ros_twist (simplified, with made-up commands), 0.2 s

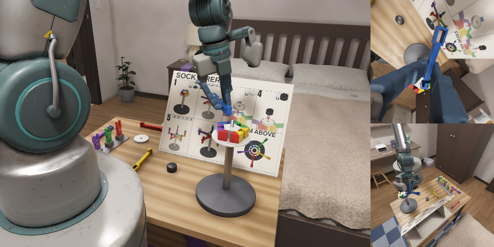R 478 -44 258, 19 -13 -97, 81 -55 23, 11. Camera -121 -410 543, 69 58 -44, 65 -76 1

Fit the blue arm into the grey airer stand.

twist: {linear: {x: 0.006, y: 0.004, z: -0.005}, angular: {x: 0.00, y: 0.00, z: 0.00}}
gripper: {position: 0.000}
